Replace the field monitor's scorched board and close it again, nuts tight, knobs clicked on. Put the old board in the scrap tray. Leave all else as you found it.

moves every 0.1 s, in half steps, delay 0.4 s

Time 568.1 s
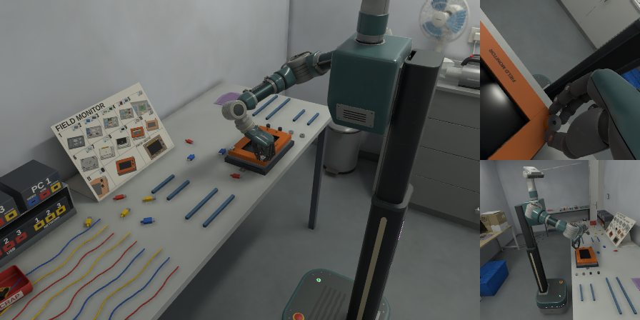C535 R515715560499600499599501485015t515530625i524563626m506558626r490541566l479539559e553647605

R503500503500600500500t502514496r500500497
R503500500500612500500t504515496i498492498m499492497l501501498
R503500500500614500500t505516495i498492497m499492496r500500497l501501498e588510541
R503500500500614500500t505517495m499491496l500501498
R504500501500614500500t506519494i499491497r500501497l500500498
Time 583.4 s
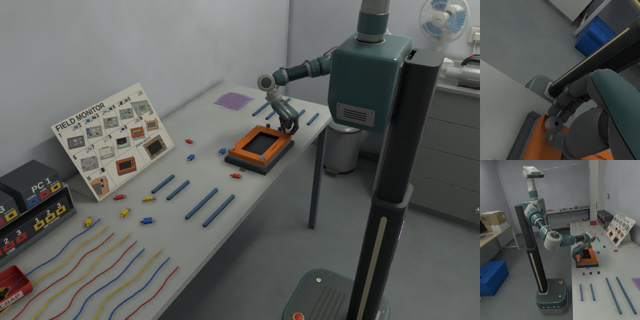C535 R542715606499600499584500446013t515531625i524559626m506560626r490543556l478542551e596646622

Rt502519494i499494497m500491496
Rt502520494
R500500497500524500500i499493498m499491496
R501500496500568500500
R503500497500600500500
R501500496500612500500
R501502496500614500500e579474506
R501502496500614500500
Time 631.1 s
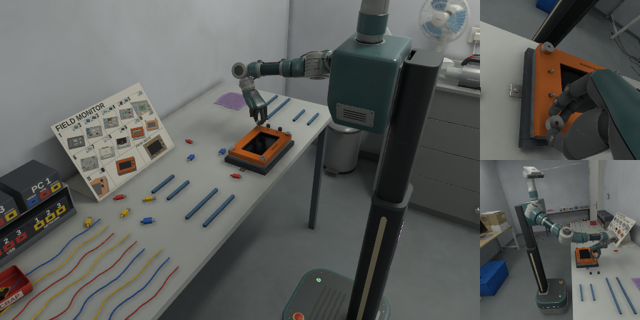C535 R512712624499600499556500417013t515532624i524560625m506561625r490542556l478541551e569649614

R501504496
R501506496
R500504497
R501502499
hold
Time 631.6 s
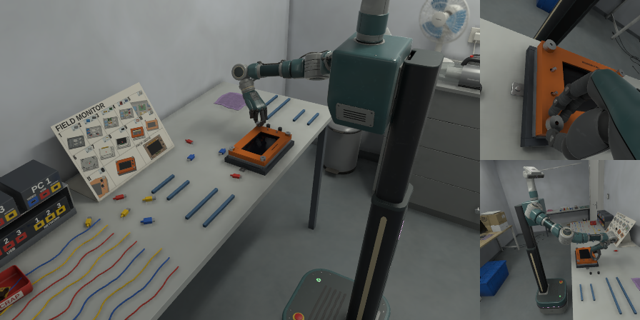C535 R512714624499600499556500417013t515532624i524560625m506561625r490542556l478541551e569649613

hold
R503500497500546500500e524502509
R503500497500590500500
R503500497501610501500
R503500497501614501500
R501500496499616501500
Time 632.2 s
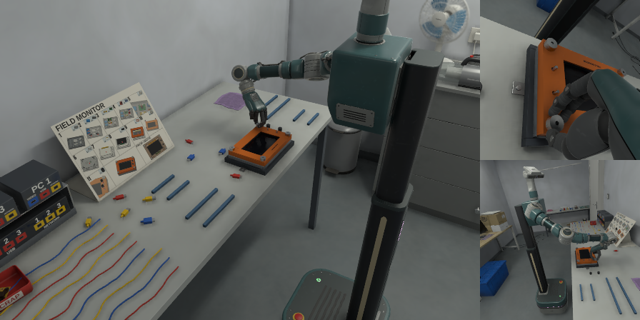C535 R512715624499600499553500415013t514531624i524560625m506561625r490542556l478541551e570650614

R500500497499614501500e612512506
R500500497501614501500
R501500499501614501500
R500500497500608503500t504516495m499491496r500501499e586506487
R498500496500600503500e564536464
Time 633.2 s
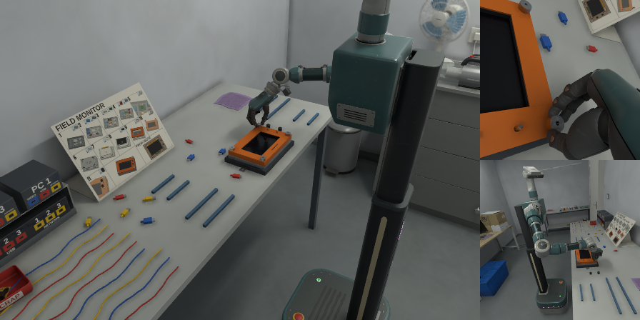C535 R513715624500600500400500492013t514532624i524559625m506561625r490543556l478541551e617661611

R500498497500614500500
R500498497501614499500
R500498497501614499500
R500498497501614499500
R500498497501614499500
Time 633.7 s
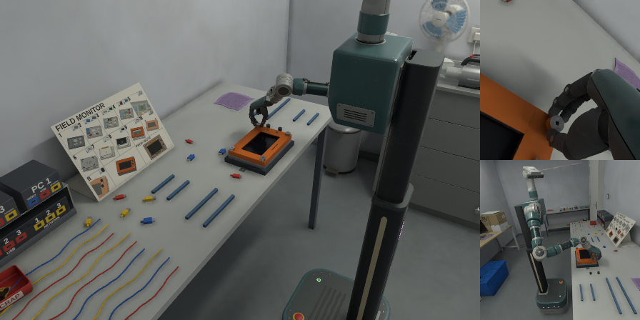C535 R513715624499600499435500576013t514532624i524559625m506561624r490543556l478541551e611678594

R500498497500612497500t502511497i499495498m500495498e381500455
R500498497500606497500t500503500i500499500m500499500
R500498497501590499500t500499500i500501500m500501500e398482463
R501498496501520499500t500499500i500502500m500502500
R503498494500440500500t501498500i500502500
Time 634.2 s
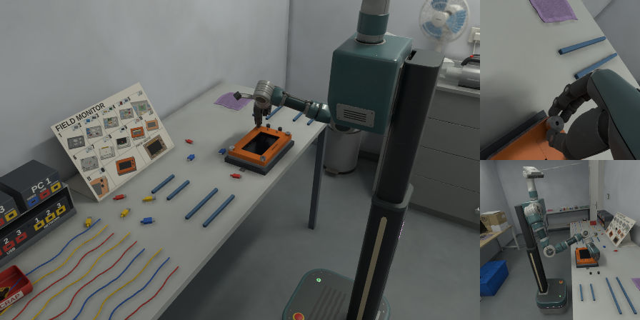C535 R513716624499600499523501597013t514532624i524559625m506561624r490543556l478541551e584686576

R504498496500398500500t500497500i500502500m500501500
R503498497500388500500i500502500m500502500
R498498496501386499500
R498498496500384500500t500501500
R498498496500384500500t501500500i500503500r500499502l500499501
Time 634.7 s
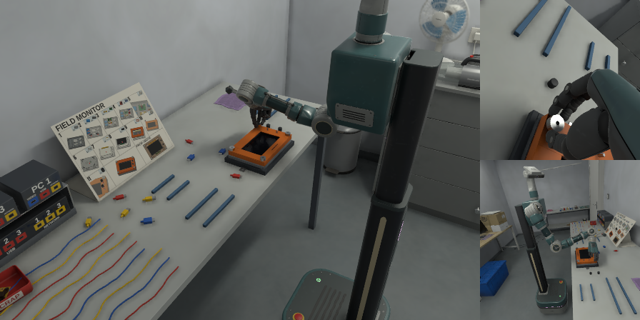C535 R513716624500600499539501592018t514529624i524562625m506563625r490543556l478541551e584687574

R500498497499386501500m500501500r500497503l500498505
R500498497499386501500r500498506
R501498499499386501500t500499500m501501500r500499504
R501498499499392501500l501500502
R501496499499400501500r500500502l501500502
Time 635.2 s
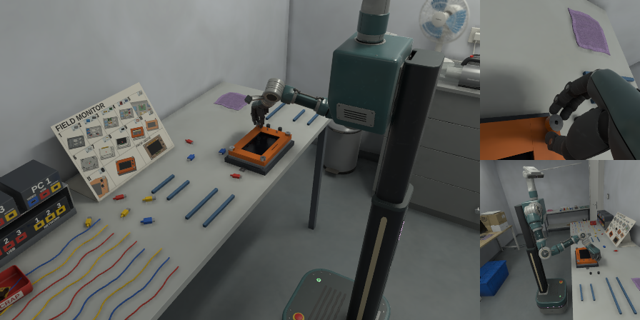C535 R513715624501600500441501581022t515528624i524565625m506565625r490542557l478541551e610680590

R499496499497404503500
R499496499497406503500r500500502l500500502e467444554
R500496500499404501500r500500502l500500502e449454546
R501496501500398500500r500500502
R499496499499390501500r500500502
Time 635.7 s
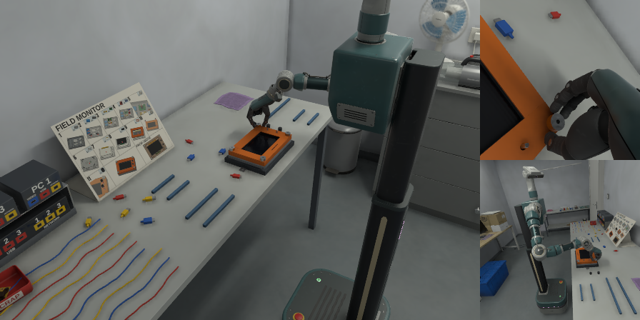C535 R513715624501600501401501489024t515527624i524567625m507566625r490540563l479539557e616662610

R497496497499388501500
R497496497499386501500
R500496497499386499500
R500496497500386497500t500502500i500496500m500497500
R500496497501388499500t500504500i500495500m500496500
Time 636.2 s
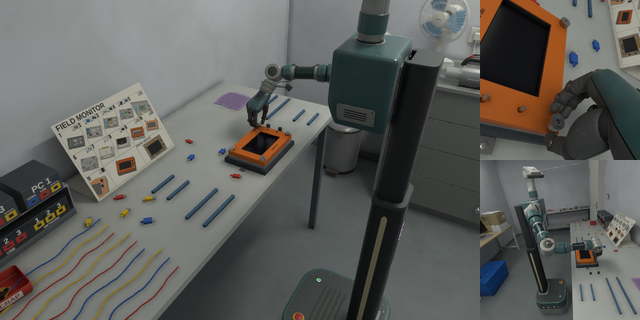C535 R513715625499600501443500418024t515527624i524566625m507566625r490540565l478539559e596656616

R500496497501398499500i500495500m500496500
R501496499501436499500t500504500i500495500m500496500
R501496499t500503500i500499499m500496500
Rt500503500i499499499m500495500
Rt501504499i499495499m500499499
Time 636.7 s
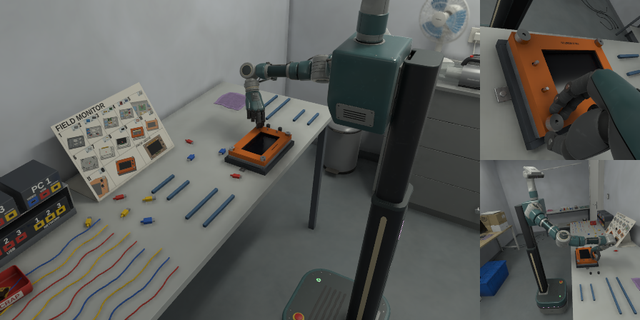C535 R512715624498600499540500408018t515530624i524563626m507563625r490540566l478539559e570651613

R501498499501510499500t501510497i499491498m499496497r500500497l501500498
R503500497501550499500t502516495i498488497m499492496
R504500498500590500500t502516495r500500497l501500497e563514518
R504500498501610501500t503516494i498489496r500500497
R504500498501614501500r500500497l500500498
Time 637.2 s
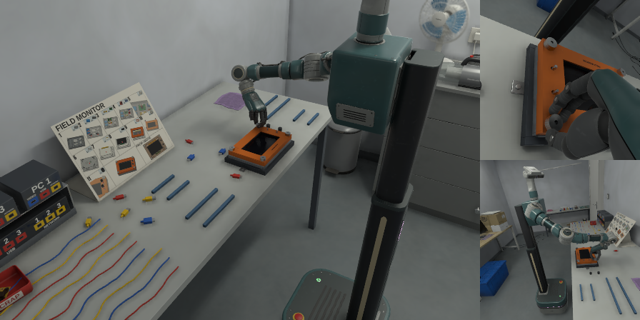C535 R512715624498600499556500417015t515532624i524562626m507561625r490540566l478539559e568650612

R503500497499614501500r500500497l500500498
R503500497499614501500t504516495r500500497l500501498
R503500497501614501500
R503498497501612501500i497490497r500501498l500501498e603496498
R504498496500604503500e585496491
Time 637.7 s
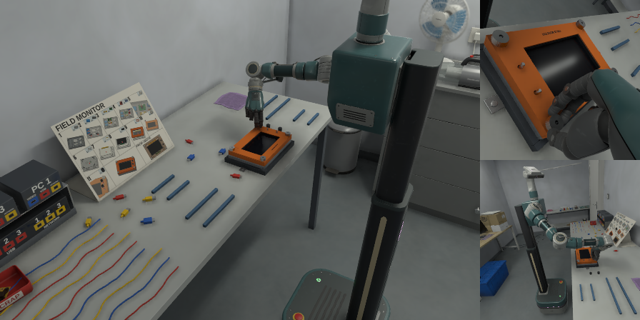C535 R512715624499600500475500403012t514533623i525560625m506560625r490540561l479539555e591656616

R503500494500596503500e563520474
R503500494501592501500i498488496m500492497r499501499l500501499e545534466
R501500493500590500500
R500500494500592500500
R500500494500600500500r500501499
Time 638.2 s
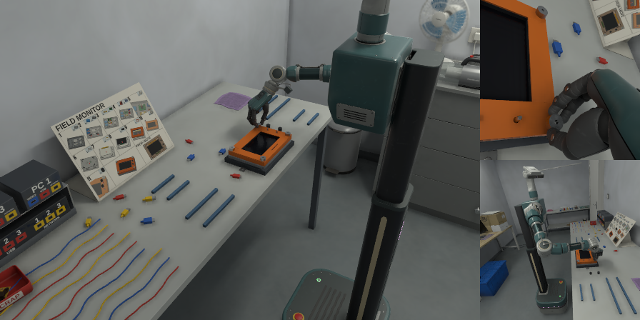C535 R513715625499600500405500467012t514533624i524562626m506560625r491541558l479541552e615658614

R500498494503610500500
R500498494503614500500
R500498494503614500500
R498498496500614500500
R498498496500614500500
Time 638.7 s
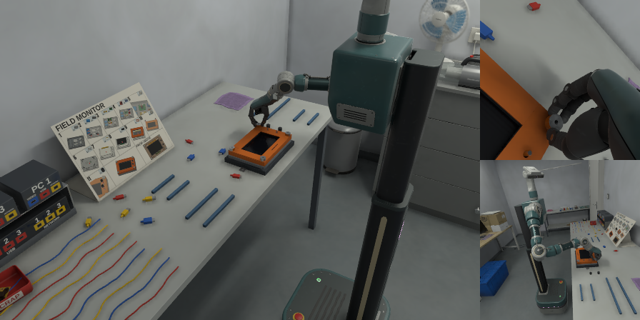C535 R513715625500600499414500551012t514533624i525561626m506560625r490542556l478542552e616672600

R498498496501614499500
R498498496501612499500t502512497i498492498m500495498e379504451
R498498496501604499500t501504499i499498499m500499499
R497498497501596499500t500499500i500501500m500501500e392484460
R498498496500540497500i500502500m500502500e441494461
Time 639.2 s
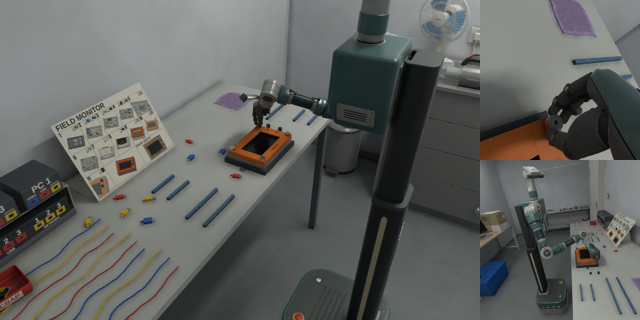C535 R513716624499600499499501600012t515532624i525561626m506559625r490542556l478542551e591686580

R498498496500460497500t501499500i500503500m500502500
R503496497501406499500t501498500i500503500m500502500
R504496496500390500500t501496500i500504500m500503500
R501498496500386500500m500503500e616500551
R498500496500386500500i500503500m500503500r500499501l500499501
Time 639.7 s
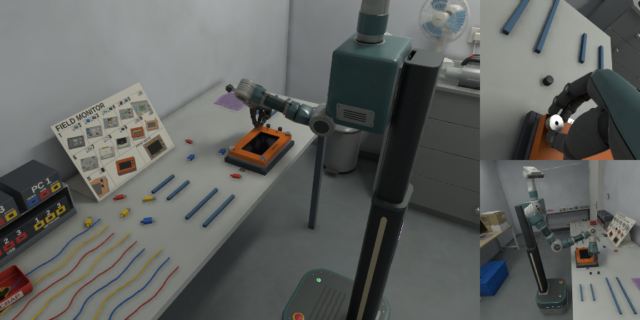C535 R513716624500600499552501585017t514530624i524563626m506562625r490542556l478542551e576685571

R500500497500386500500t500501500i500501500r500497503l500498504
R500498497499386501500t500501500r500499506l500499503
R500498497499386501500r500500505
R500498497499388501500r500499503l501498503
R501500499499392501500t500499500r500500502l501498503
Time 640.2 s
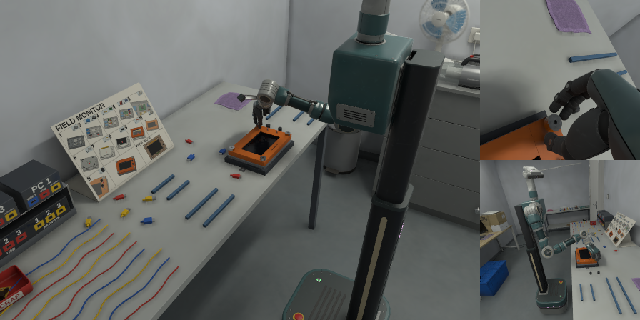C535 R513716624501600500464501593025t515527624i524567626m506566625r490541557l478541552e604684584

R501498501499400501500r500500502l501499503
R500496500499404501500r500500502
R500498500499404501500i499499499r500500502e470438559
R499498501499402501500r500500502l500501501e449450548
R500496503499398501500
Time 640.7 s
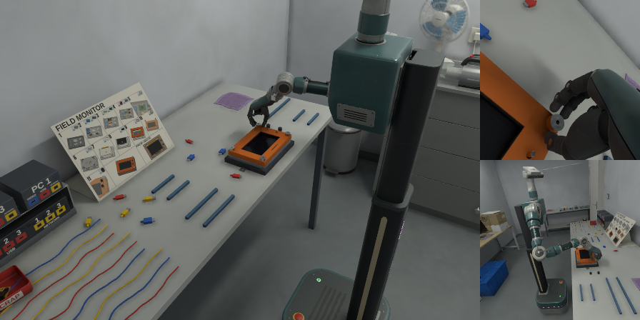C535 R513715624501600501401501511025t515527624i524568626m506566625r490540564l479538558e617666606

R499496499497392500500
R497496497499388499500l500500501
R497496497500386500500
R500496497500386500500
R500496497501386499500t500502500m500498500
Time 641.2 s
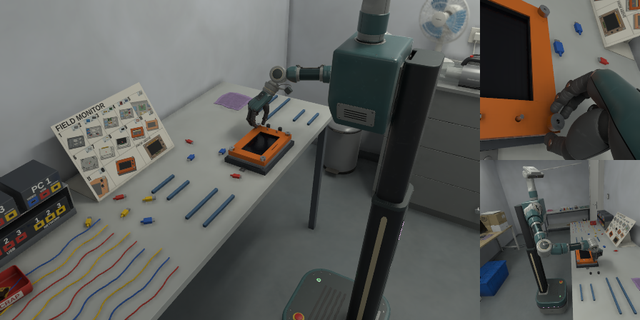C535 R513715625499600501424500435025t515527624i523567625m506566625r490540566l479539559e603657616

R500496497501386499500t500505500i500497500m500495500
R500496497500392497500
R501496499501428496500t500504500i500497500m500495500
R501496499503470497500t500499500i500497500m500495500
Ri500497501m500501500
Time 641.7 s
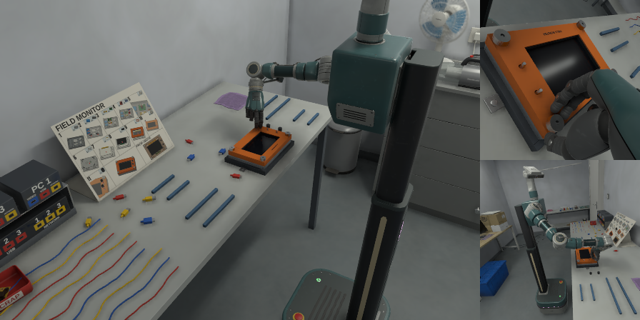C535 R512715624497600499527500404021t515529624i523566625m506564625r490540566l478539560e575652614

Ri500496501
R501500499500506500500i500495500
R501500499500542500500i500497499m500499499
R503500497500584500500t501507498i499496498m500496498r500500499l500500499e556514516
R503500497501608501500t501514496i499493497m500493497r500500497l501500497
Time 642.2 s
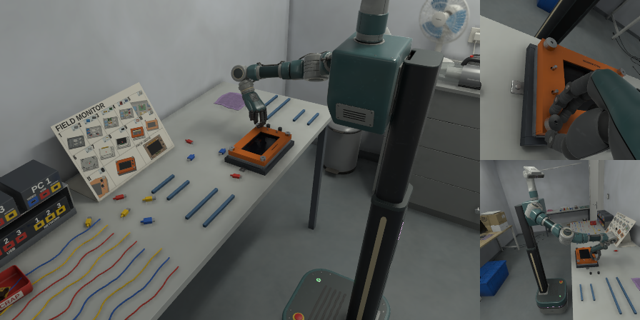C535 R512715624498600499556500417017t515529624i524562626m506562626r490540566l478539560e568650612

R503498497501612501500t502518495i498491497m500491497
R503498497500614500500t502516495m500491497r500500497l501501497
R501498499499614501500r500500497
R501498499500614503500m500490496r500500497l500500498e612506500
R501498499501612501500r500500497l500500498
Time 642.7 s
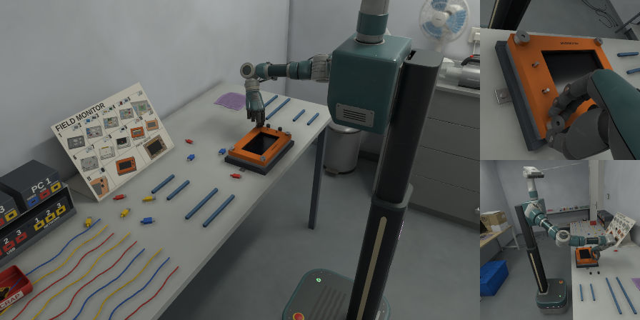C535 R513715624499600500489500401012t514533624i524559625m506562625r490540564l479539557e584654616

R501500499501604501500t503514496r500500497l500500498
R500498497501596501500e567520475
R500498497501592501500r500501498l500501498e550536464
R501500496501592501500
R501498496501592501500
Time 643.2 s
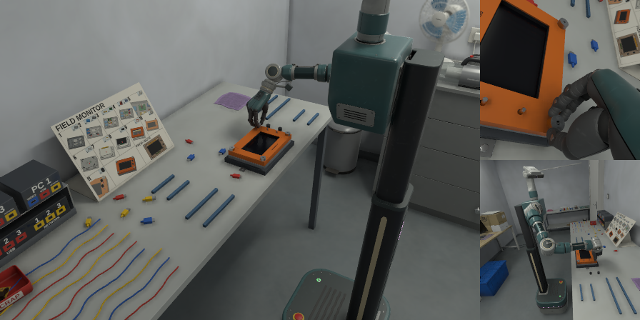C535 R513715624500600500414500448012t515533624i524559625m506562625r490540560l479540554e611656616

R501498496500598500500r500501499l500501499e496564439
R501498496500606500500
R501498496501612499500
R501498499501614499500t501514495r499501499
R501498499501616499500
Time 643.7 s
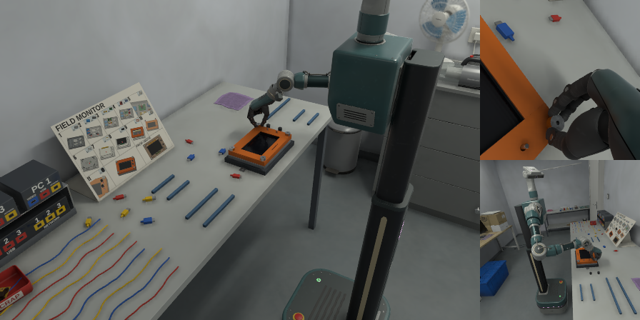C535 R513715624500600500405500530012t516533624i524559625m507562625r490541558l478541552e618668604

R500498497501614499500t500512496i499492497m499492497r499501499e391538432
R501498496501614499500t500509497i499493498m499494498r500501499
R501498496501612499500t500508498i499495498m500495498
R501498496501602499500t500504499i499498499m500498499e390494463
R501498496500592497500t501500500i499501500m501501500r500499500
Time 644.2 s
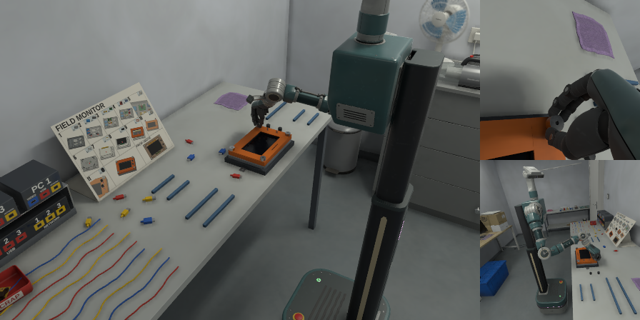C535 R513716624499600499476501597012t516532624i524559625m507561625r490542556l478542551e598685583

R501498496499558499500t500499500i499501500m500501500e428490466
R501496496500482500500t500499500i500502500m500502500
R503496497501416499500t500498500i500502500m500502500
R504498498503388500500t500497500i500503500m500503500
R501500499500386500500m500503500
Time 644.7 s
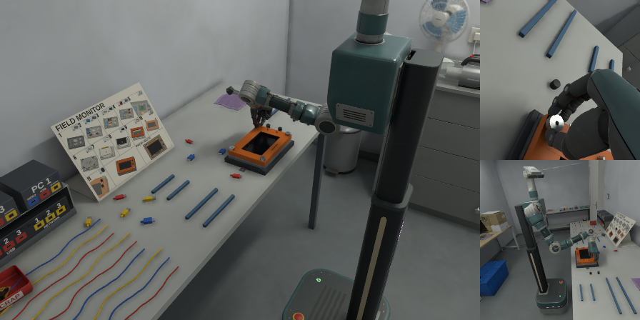C535 R513716624500600499563501578015t516531624i524561626m506562625r490542556l478542551e572684572

R498500496500386500500
R497498497500384500500i500502500r500499504l500500502e613470570
R500498497499384501500t499499500r500499503l500499503
R500498497499384501500r500499507l501497504
R501498496500386503500l501498505
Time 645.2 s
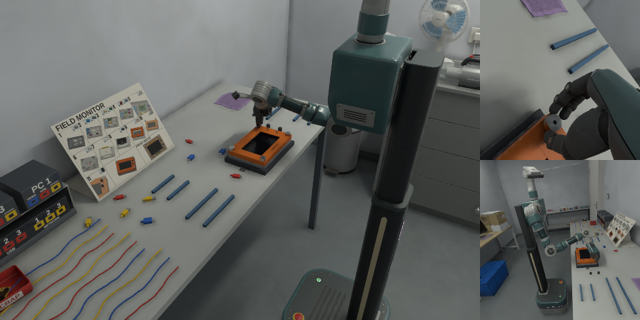C535 R513716624501600500481501598023t516528624i524565626m506567625r490542556l478542551e597686579

R500498497500388503500r500499503l500500503
R500496497499396501500r500500502l500500503
R500496500499402501500r500500502
R500496500499404501500
R501496499499406501500e461450548
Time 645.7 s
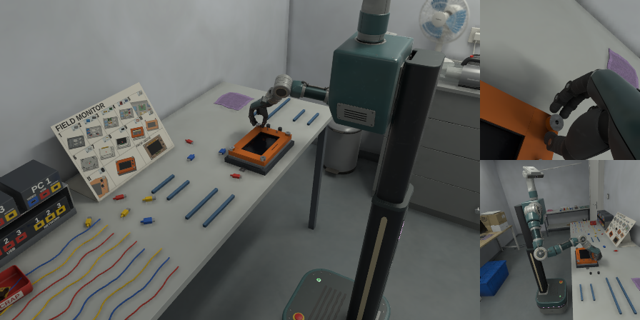C535 R513716624501600501406501534024t515527624i524566626m506567625r490540564l478539557e617671601

R503498494497402500500i500496499
R505498491497392500500i501493498
R508498486496384499500i501491498
R512500481497382497500i504489498
R518502481497380494500i505489498
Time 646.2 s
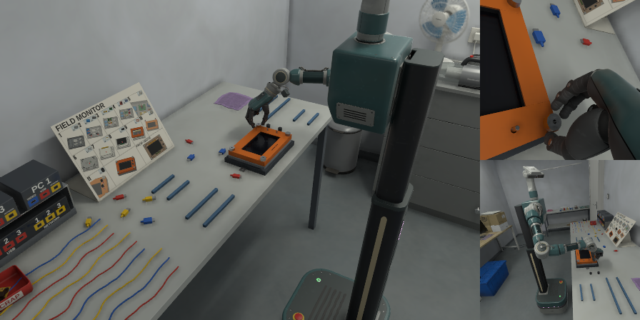C535 R512715626500600502409500459028t515527624i523573627m506567625r490540565l478539559e609657615

R528504482498380493500i506490498
R525504491500380494500t500504500i504497500m500495500
R503496500500382497500i500503501m500495500
R492498500500408497500t500504500i500505501m500495500
R493498499500454497500t500504501m500495500
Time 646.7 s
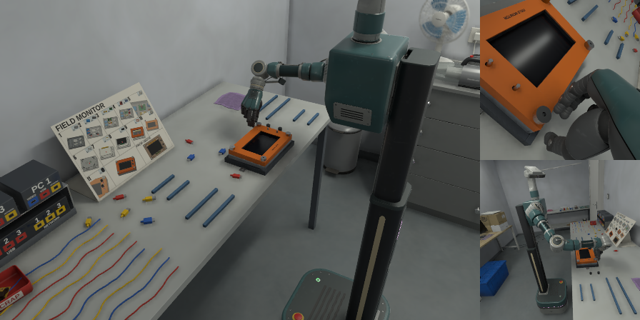C535 R512715624498600500497500400023t515527624i523563624m506567625r490540565l478539559e583654615

Rt500501500i500499500m500498499
R504496498500498500500t500507497i499495499m500495497r500501499l501500499
R503498497t501513495i499492498m500493496r500500497l501500497
Rt501514495m500492496
R501498496500526500500t501511497m500493497r500500497l501500497
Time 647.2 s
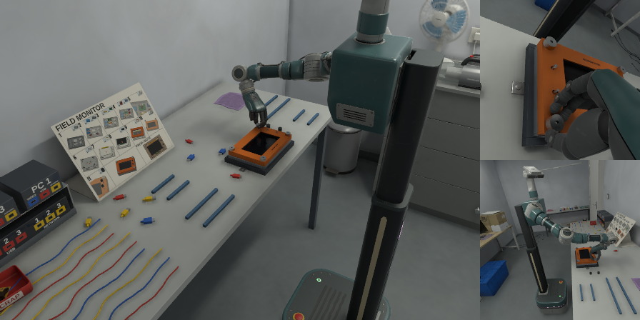C535 R512715624499600499556500417018t515531625i524566625m506562626r490540565l478539559e568650612

R503498497501568501500t501510497i499496499r500500497e546508515
R504498498501600501500l500500498
R504498498500612500500t501511497r500500497l500500498
R503498497499614501500t502513496i499495499m499492497l500500498
R503498497500614503500t502514496m499491497r500501497l500501498
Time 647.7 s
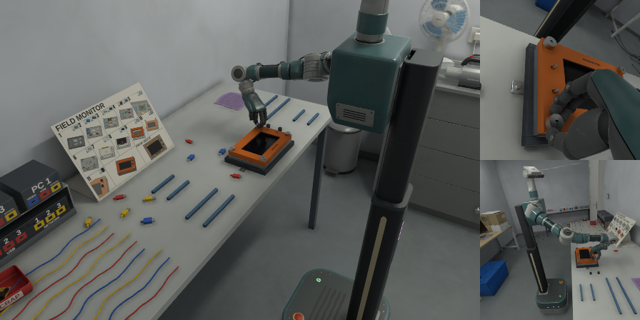C535 R512715624499600499545500411014t515532624i524562624m507562625r490540562l479539556e572651613

R503498497501614501500t502515495i499494498m499491496e615510503
R503500497501614501500l500501499
R503500497500608503500m500490496r499501499l500501499
R501498496500600503500e574512482
R500498497500594503500e554528468
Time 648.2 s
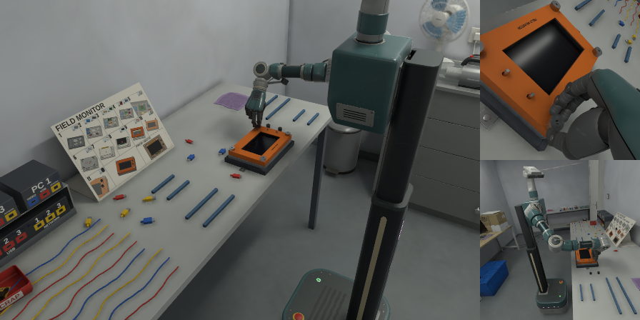C535 R513715624499600500448500414014t515533624i523562625m506562625r491540558l479540552e600657616

R500498494501590501500r500502499l500501499
R500498494500590500500e521540460
R498498496500596500500
R498498496501604501500
R498498496503610500500
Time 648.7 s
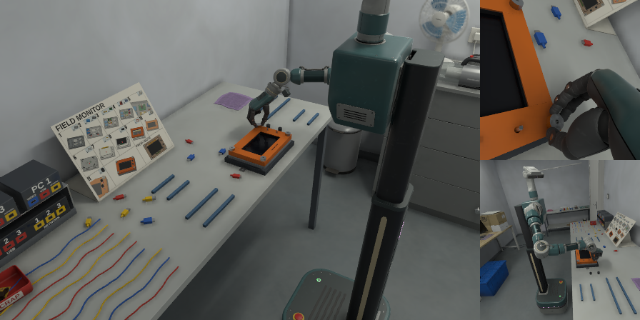C535 R513715625500600500400500490014t515533624i523562625m507562625r490541556l478541551e618660611

R500498497501614499500
R499498499501616499500
R499498499501614499500e397548429
R499498499501614499500
R499498499501614499500
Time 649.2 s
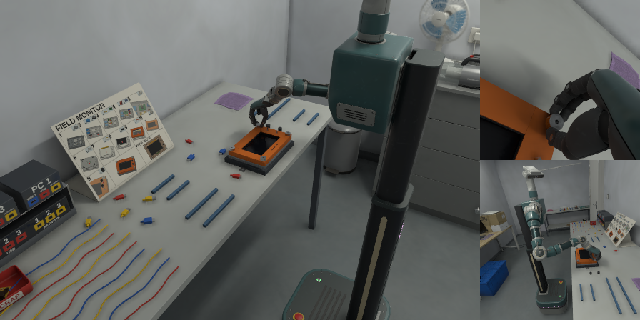C535 R513716624500600500432500573014t516533624i523562624m507561625r490543556l478542550e611678593

R498498496501608499500t501508498i500498499m499496498e385498456
R498498496500598497500t500501500i500501500m500501500
R500496497499580499500t500499500i500501500e405484461
R500496497500514500500t500499500i500502500m501501500
R500498494501438499500t501499500i500503501m500502500
